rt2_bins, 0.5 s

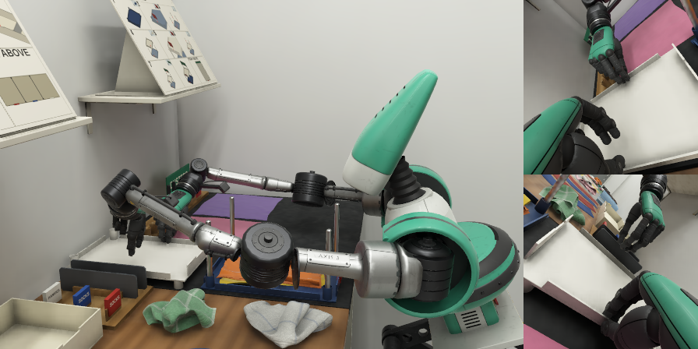R 760 -86 36, 18 30 -94, 12 94 33, 0, tips 14 41 124, 20 52 125, 6 54 125, -10 40 58, -21 39 53. L 765 107 90, 18 -10 -98, -24 96 -14, 21, tips 15 -29 124, 23 -64 125, 6 -65 125, -10 -40 66, -21 -39 60. Base. Camera 219 1161 556, 21 -94 -25, -98 -22 0

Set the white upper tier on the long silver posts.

0 128 124 129 128 128 128 255 128 128 128 128 128 128 128 128 128 127 129 128 128 129 127 129 127 119 126 125 120 206 128 127 128 128 127 129 129 127 128 128 128 128 127 128 128 128 128 128
